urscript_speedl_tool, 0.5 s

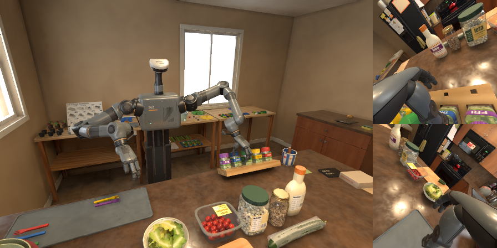R -255 498 745, 1 100 0, 62 -1 -79, 70, tips 17 3 124, 27 90 125, 6 90 125, -13 40 67. L 358 562 1030, 0 100 -1, -73 0 69, 73, tips 17 1 123, 27 -89 125, 6 -89 125, -13 -40 67. Base. Camera 701, 0 32 95, 100 -1 0

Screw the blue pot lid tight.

speedl(in_tool([-0.002, -0.002, 0.001, 0.00, 0.00, 0.00]), a=5) # right
rq_move(68) # right
set_thumb([0.000, 0.000, 0.000]) # right
set_index([0.000, 0.000, 0.000]) # right
set_middle([0.000, 0.000, 0.000]) # right
set_ring([0.000, 0.000, 0.000]) # right
speedl(in_tool([-0.010, -0.016, 0.020, 0.00, 0.00, -0.95]), a=5) # left
rq_move(54) # left
set_thumb([0.001, -0.028, 0.008]) # left
set_index([0.000, 0.000, 0.000]) # left
set_middle([0.000, 0.000, 0.000]) # left
set_ring([0.000, 0.000, 0.000]) # left
set_base([0.000, 0.000, 0.000])
